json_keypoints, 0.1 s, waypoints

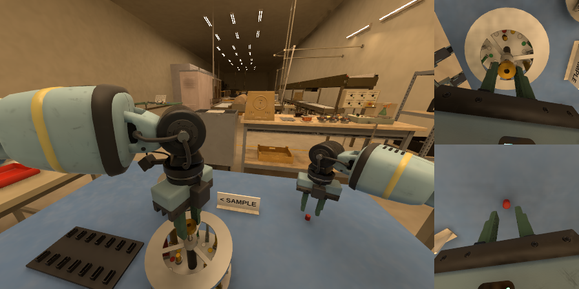R 601 -341 50, -1 1 -100, -52 -86 0, 32. L 457 45 167, 0 1 -100, 81 -58 0, 31. Base. Camera 228 -4 433, 93 -4 -35, -5 -100 0
{"right": {"points": [601.5, -341.5, 170.1, 613.9, -318.7, 50.1, 587.3, -363.0, 50.1]}, "left": {"points": [456.5, 43.7, 287.3, 477.1, 29.7, 167.2, 436.1, 59.3, 167.4]}, "base": [0.0, 0.0, 0.000]}

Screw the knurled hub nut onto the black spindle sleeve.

{"right": {"points": [601.1, -340.3, 170.7, 613.6, -318.3, 50.6, 586.8, -362.5, 50.9]}, "left": {"points": [456.3, 43.8, 282.8, 465.1, 38.9, 162.8, 448.7, 50.8, 162.8]}, "base": [0.2, 0.1, 0.000]}
